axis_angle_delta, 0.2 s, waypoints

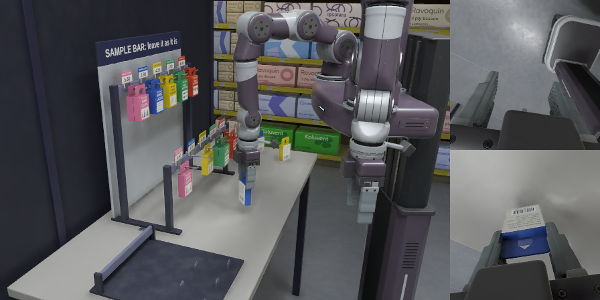R 352 -58 910, 1 0 -100, 36 -93 0, 52. L 136 420 1069, 0 0 -100, 0 -100 0, 66. Base. Camera 416 1184 1480, 1 -94 -35, -100 -1 1

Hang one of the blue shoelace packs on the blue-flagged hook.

right position: 2.2 0.9 3.7; rotation: -0.02 0.05 -1.00 10.0; gripper: 5.0
left position: 0.0 0.0 0.0
base: 0.0 0.0 0.0
